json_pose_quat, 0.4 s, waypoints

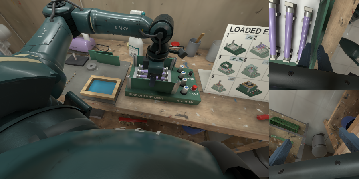R 290 -366 162, 1 -1 -100, 49 87 0, 110. L 393 171 100, 0 0 -100, -90 -45 0, 16. Base. Head 36 50. Camera 92 45 430, 52 38 -77, 59 -81 0
{"right": {"position": [0.290, -0.366, 0.162], "rotation": [0.006, 0.251, 0.968, -0.004], "gripper": 0.110}, "left": {"position": [0.393, 0.171, 0.100], "rotation": [0.000, -0.850, 0.527, 0.001], "gripper": 0.016}, "base": [0.000, 0.000, 0.000], "head": [0.628, 0.874]}

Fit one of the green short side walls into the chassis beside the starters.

{"right": {"position": [0.289, -0.367, 0.162]}, "left": {"position": [0.397, 0.187, 0.161], "rotation": [0.000, -0.849, 0.528, 0.001], "gripper": 0.030}, "head": [0.625, 0.874]}
